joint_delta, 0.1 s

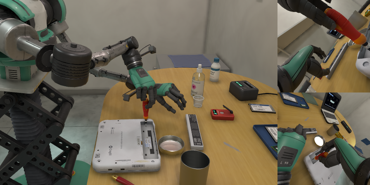R joints 85 40 -91 109 48 -107 124, 492 -167 123, -1 0 -100, 54 -84 -1, 12, tips 19 33 123, 24 59 125, 4 62 124, -10 43 56, -22 42 51. L joints 32 2 -42 75 -6 -12 8, 618 -116 70, 68 -27 -69, -45 59 -67, 44, tips 15 -17 124, 23 -76 125, 6 -76 125, -10 -40 66, -22 -39 59. Torso joints 240. Camera 439 -1012 574, 2 90 -43, 100 -3 0

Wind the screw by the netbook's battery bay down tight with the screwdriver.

R495420518374601399703488t501524490i498493498m501483492r500500500l500500500 L501500500499501501500501t500500500i500500500l500500500
